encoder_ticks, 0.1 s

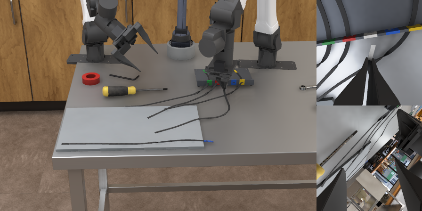R joints 27 -36 159 -1 62 29, 253 -93 81, 46 75 -47, -42 65 63, 75. L joints 31 11 114 54 90 16, 284 154 20, 1 0 -100, 25 97 0, 6. Camera 1754 105 754, -87 -9 -48, -10 99 -1
2351,1643,3853,2041,2756,2382,75,2397,2177,3341,2668,3076,2235,6

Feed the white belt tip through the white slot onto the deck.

2351,1643,3853,2041,2756,2382,75,2401,2172,3349,2667,3076,2236,4
